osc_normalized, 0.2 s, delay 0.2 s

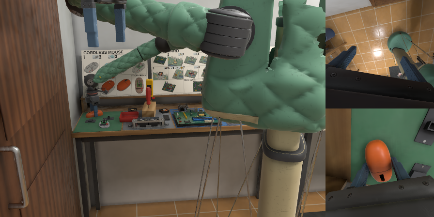R 949 -390 0, 0 0 -100, -77 64 0, 55. L 299 528 534, 0 0 -100, 0 -100 0, 110. Base. Camera -25 1104 581, 31 -90 -30, -95 -32 -1

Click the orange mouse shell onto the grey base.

[-0.002, 0.002, 0.065, -0.006, -0.001, -0.007, 0.26, 0.000, 0.000, 0.000, 0.000, 0.000, 0.000, -1.00, 0.000, 0.000, 0.000]
